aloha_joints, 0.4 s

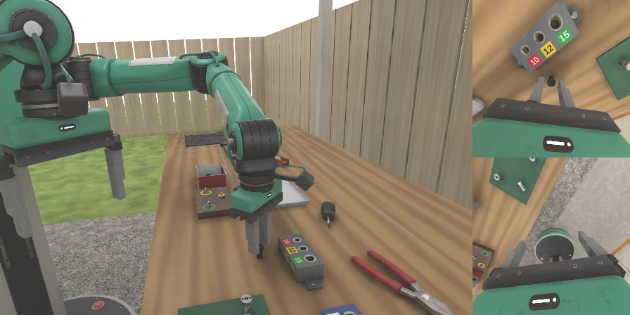R joints 92 23 -84 88 92 -97 65, 623 -59 1025, 0 0 -100, 0 -100 0, 110. L joints 92 28 -111 70 -82 72 -140, 723 217 856, 0 0 -100, 0 -100 0, 30. Torso joints 613. Camera 1011 -207 1189, -59 75 -29, 79 61 -5
[1.604, 0.497, -1.933, 1.214, -1.427, 1.254, -2.450, 0.27, 1.613, 0.394, -1.468, 1.533, 1.602, -1.691, 1.142, 1.00, 0.613]

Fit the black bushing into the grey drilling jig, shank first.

[1.599, 0.496, -1.933, 1.211, -1.430, 1.248, -2.450, 0.27, 1.613, 0.395, -1.468, 1.533, 1.602, -1.691, 1.142, 1.00, 0.614]
